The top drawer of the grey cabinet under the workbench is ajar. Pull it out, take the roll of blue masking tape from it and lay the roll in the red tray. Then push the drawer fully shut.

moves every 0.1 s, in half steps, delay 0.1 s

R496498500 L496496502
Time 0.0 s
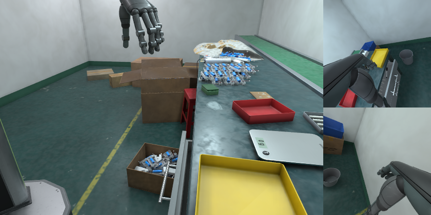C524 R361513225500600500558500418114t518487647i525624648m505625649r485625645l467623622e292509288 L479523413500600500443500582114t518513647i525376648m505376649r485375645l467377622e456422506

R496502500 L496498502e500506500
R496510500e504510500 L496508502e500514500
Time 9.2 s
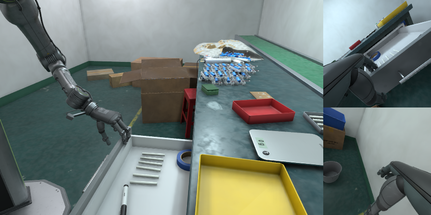C524 R361558225500600500558500418114t518487647i525624648m505625649r485625645l467623622e292554288 L444627441527596493407527525066t518487648i528403649m507403649r488452579l475454571e352550513

Lm500499500
hold
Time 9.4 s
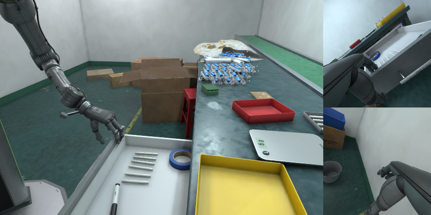C524 R361558225500600500558500418114t518487647i525624648m505625649r485625645l467623622e292554288 L439626442526596493407527525065t518487648i528404649m507403649r488452579l475454571e348549512

L494498502i500501500
Li500500501m500499500
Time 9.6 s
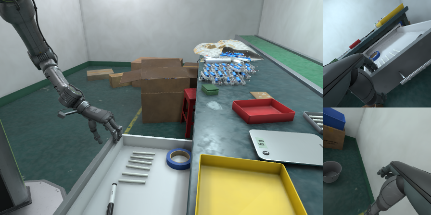C524 R361558225500600500558500418114t518487647i525624648m505625649r485625645l467623622e292554288 L439627442525596493407526525066t518487648i528405649m507402649r488452579l475454571e348549513

Li500499500
hold
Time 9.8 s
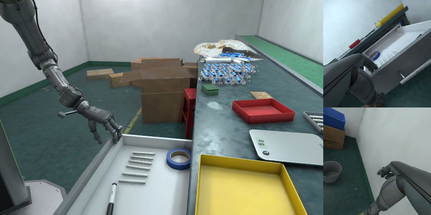C524 R361558225500600500558500418114t518487647i525624648m505625649r485625645l467623622e292554288 L439626442525597493407526526066t518487648i528404649m507402649r488452579l475454571e348549513

hold
Li501500500
L498500500i500500501
Li500499501
Li500499500
hold
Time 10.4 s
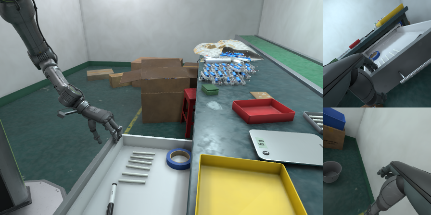C524 R361558225500600500558500418114t518487647i525624648m505625649r485625645l467623622e292554288 L438627442525597493407526526067t518487648i528402650m508402649r488452579l475454571e348549513

L500500502
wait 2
L500480500t500497500i500504500m500503500
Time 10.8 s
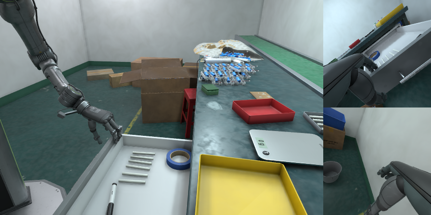C524 R361558225500600500558500418114t518487647i525624648m505625649r485625645l467623622e292554288 L438627442525597493407526526068t518487648i528402649m508402649r488452579l475454571e348549513

L502456500t500495500i500505500m500505500
L508424500i500505500
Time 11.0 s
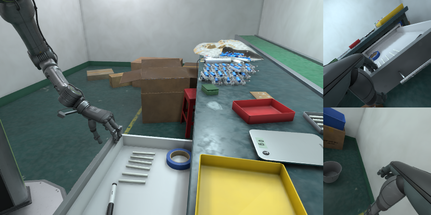C524 R361558225500600500558500418114t518487647i525624648m505625649r485625645l467623622e292554288 L439625442525597493407526525063t518485648i528404649m507404649r488452579l475454571e348548513

L516404498502498500500t500496500i500499500m500505500
L546410489506498502500t500496500i500498500m500505500
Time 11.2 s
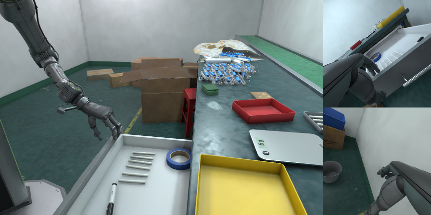C524 R361558225500600500558500418114t518487647i525624648m505625649r485625645l467623622e292554288 L440618442525597493407526525058t518482648i528406649m507407649r488452579l475454571e351545517

L578432481512496502500t500496500
L608466472518496504500t500496500i500504500m500501500r500500499
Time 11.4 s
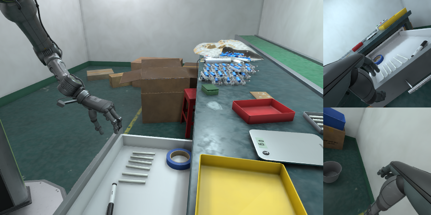C524 R361558225500600500558500418114t518487647i525624648m505625649r485625645l467623622e292554288 L444612441525597496406525525055t518480648i528404649m507410649r488452579l475454571e359544519

L625492468520494504500t501485498i499512499m500506499r500500497l500499498
L631512468522492504500t500499500i500502500m500500501r500500499l500499500
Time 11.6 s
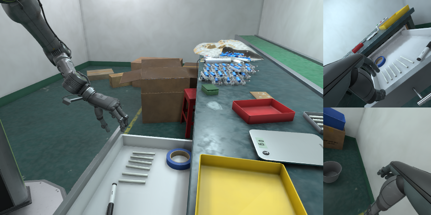C524 R361558225500600500558500418114t518487647i525624648m505625649r485625645l467623622e292554288 L451610440524597499406523525052t518478648i528406649m507410649r488452579l475454571e365545519

L633522468524492502500i500502500r500500501l500500501
L631530468524492502500t499507501m500497501
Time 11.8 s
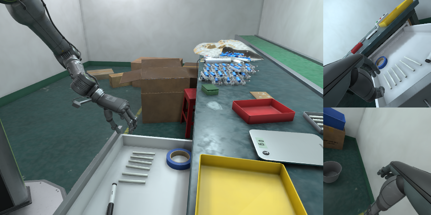C524 R361558225500600500558500418114t518487647i525624648m505625649r485625645l467623622e292554288 L461612437522597505405521525044t519473648i528410649m507412649r488452578l475453570e378549517

L631534466522494502500
L631538466522494502500
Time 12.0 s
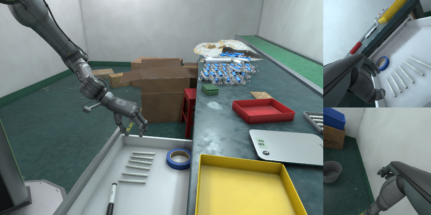C524 R361558225500600500558500418114t518487647i525624648m505625649r485625645l467623622e292554288 L473615435521597513404518524049t518477648i528410649m507410650r488452579l475453571e394554509

L629540466522494502500
L627540468522494502500
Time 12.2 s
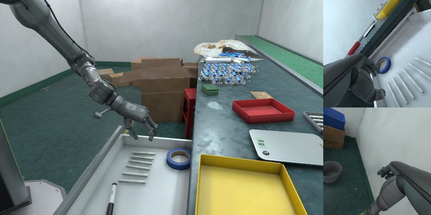C524 R361558225500600500558500418114t518487647i525624648m505625649r485625645l467623622e292554288 L481618433521596518404516523049t518478648i528410649m507410650r488452579l475453571e399555505

L621538470520494502500
L602532474518494502500
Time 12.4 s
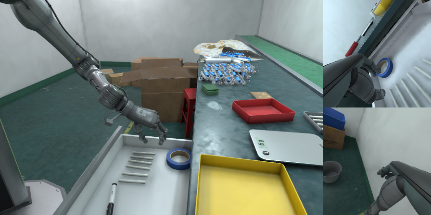C524 R361558225500600500558500418114t518487647i525624648m505625649r485625645l467623622e292554288 L491621431519595524404514523049t518478648i528411649m507410650r488452579l475453571e407558498

L578524481514496502500
L548514487
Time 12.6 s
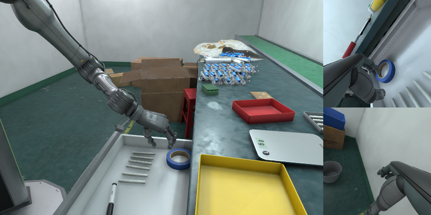C524 R361558225500600500558500418114t518487647i525624648m505625649r485625645l467623622e292554288 L499624429518594529403512522049t518478648i528411649m507410650r488452579l475453571e414560491

hold
hold
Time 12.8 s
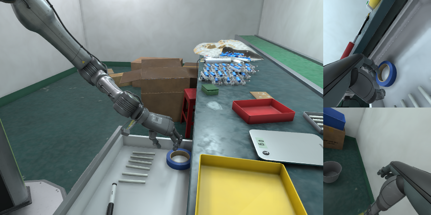C524 R361558225500600500558500418114t518487647i525624648m505625649r485625645l467623622e292554288 L503625428517593531403511521049t518478648i528411649m507410650r488452579l475453571e417561487

L500498500500500498500
hold
hold
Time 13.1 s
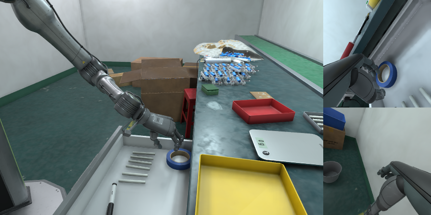C524 R361558225500600500558500418114t518487647i525624648m505625649r485625645l467623622e292554288 L504625428518593531403511522049t518478648i528411649m507410650r488452579l475453571e418561486

L500516500t500496500i500501500m500503500
L504534498t500493500i500505500m500506500
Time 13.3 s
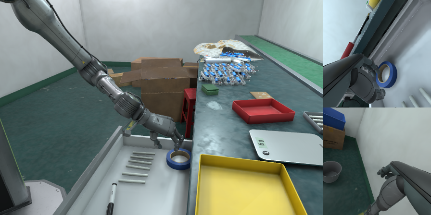C524 R361558225500600500558500418114t518487647i525624648m505625649r485625645l467623622e292554288 L504625428518593531403511522048t518477648i528411649m507411650r488452579l475453571e418561486

L504550496
L504556496t500494499i500505500m500506499
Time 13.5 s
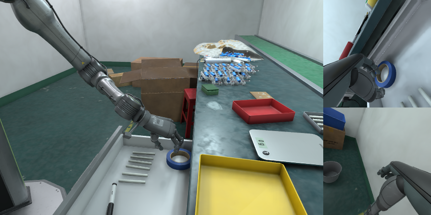C524 R361558225500600500558500418114t518487647i525624648m505625649r485625645l467623622e292554288 L504629428518593531403511521039t518472648i528414649m507415650r488452579l475453571e417563484

L502554498t500495500i500505500m500506500
L500546500t500496500i500505500m500505500
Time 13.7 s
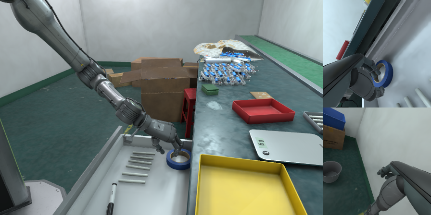C524 R361558225500600500558500418114t518487647i525624648m505625649r485625645l467623622e292554288 L505633427518593531403511521035t518470648i528416649m507418649r488452579l475453571e417564482

L498530500t500497500i500505500m500505500
Lt500496500i500505500m500506500
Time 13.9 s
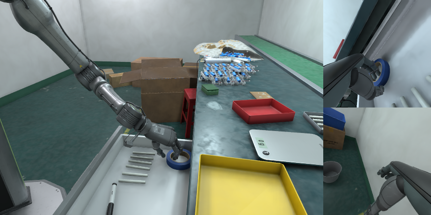C524 R361558225500600500558500418114t518487647i525624648m505625649r485625645l467623622e292554288 L505637427518593531403511521028t518467648i528420649m507422649r488452579l475453571e415566480

Lt500495500i500505500m500505500
L498500500i500505500m500505500
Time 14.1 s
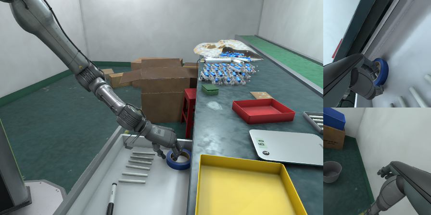C524 R361558225500600500558500418114t518487647i525624648m505625649r485625645l467623622e292554288 L505638427518593531403511521024t518465648i528423649m507425649r488452579l475453571e415566480

Lt500495500i500505500m500506500
Lt500495500i500505500m500505500
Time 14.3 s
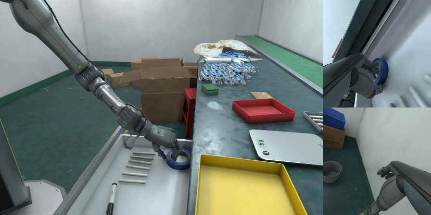C524 R361558225500600500558500418114t518487647i525624648m505625649r485625645l467623622e292554288 L505638427518593531403511521018t518463648i528426649m507428649r488452579l475453571e415566479

Lt500495500i500505500m500506500
Lt501500499i500503500m500500499
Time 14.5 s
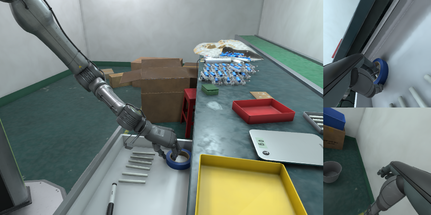C524 R361558225500600500558500418114t518487647i525624648m505625649r485625645l467623622e292554288 L505638427518593531403511522015t517462649i528428649m507430650r488452579l475453571e415566479

L498500502t501491497i499503498m500504497r500500499l500500499
Lt502483495i499506498m499508496r500500496l501500497
